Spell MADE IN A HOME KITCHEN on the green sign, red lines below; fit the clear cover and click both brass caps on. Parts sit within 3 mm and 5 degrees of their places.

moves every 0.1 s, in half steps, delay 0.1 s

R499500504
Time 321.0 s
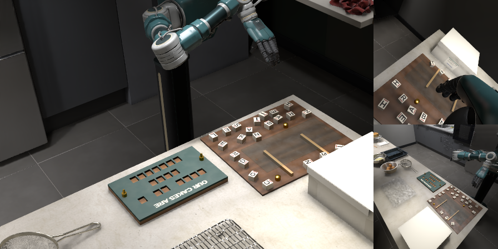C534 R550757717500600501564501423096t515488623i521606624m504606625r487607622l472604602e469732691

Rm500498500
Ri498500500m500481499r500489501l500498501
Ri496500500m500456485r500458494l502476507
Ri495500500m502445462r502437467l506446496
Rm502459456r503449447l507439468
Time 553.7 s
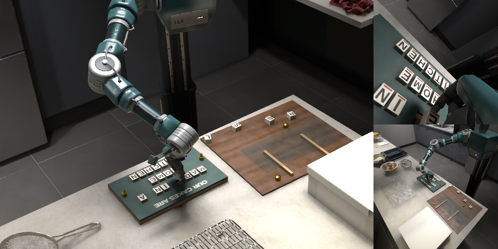C534 R471802617518598508450503587013t515526624i516564625m506545563r490543556l478542551e422721641

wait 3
R499500504
hold
R499500504
hold
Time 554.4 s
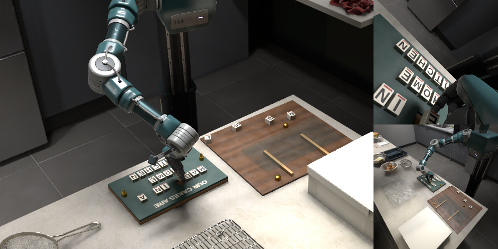C534 R471802617518598508450502587013t516526624i516564625m506545563r490543556l478542551e422721641

hold
R503498505495496507500
R505498505492494517500
R509498505491492521500
R507498505491494519500
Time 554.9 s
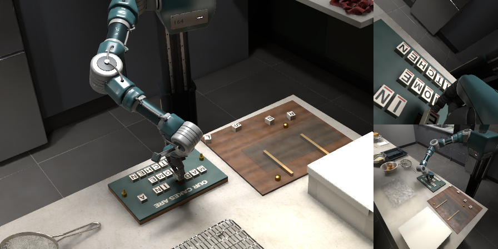C534 R471802618509600504447501585013t516526624i516564625m506545563r490543556l478542551e425720640

R503498505494496511500
hold
hold
hold
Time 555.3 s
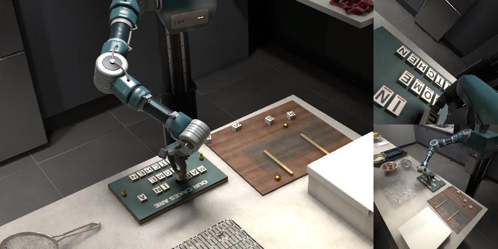C534 R471802618504600502445501584013t516526624i516564625m506545563r490543556l478541551e427720640

R502504502
R502508502
R502512502e510502499
R502512502
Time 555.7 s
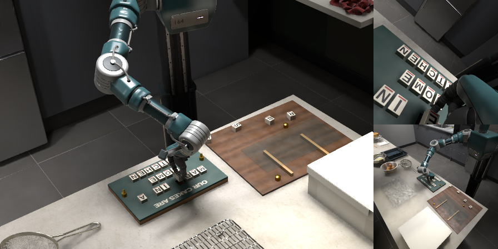C534 R471804618504600502445501584013t516526624i516564625m506545563r490543556l478542551e427721640

R502512502
R501514504
R501514504
R501514504
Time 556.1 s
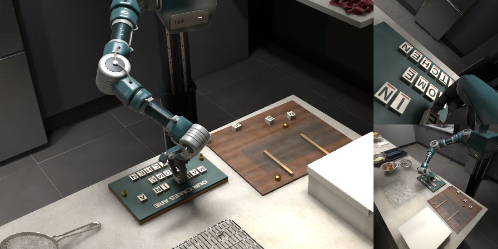C534 R471807618504600502445501584013t516526624i516564625m506545563r490543556l478542551e429722640

R502512502
R502510502
hold
hold
